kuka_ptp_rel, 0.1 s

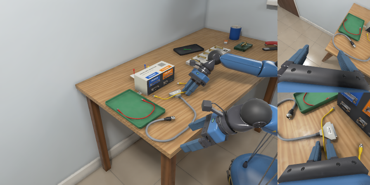R joints 11 -5 107 30 -67 137, 533 -198 18, 62 35 -70, 49 -87 0, 21. L joints 15 1 121 25 -80 152, 560 250 139, 71 -23 -66, -31 -95 0, 94. Torso joints 627. Base. Camera 638 794 681, 12 -82 -56, -99 -11 -6

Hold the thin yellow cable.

R: PTP_REL {A1 -0.10, A2 0.02, A3 0.08, A4 -0.27, A5 -0.05, A6 0.45}
L: PTP_REL {A1 -0.02, A2 -0.02, A3 0.07, A4 -0.02, A5 -0.02, A6 0.02}
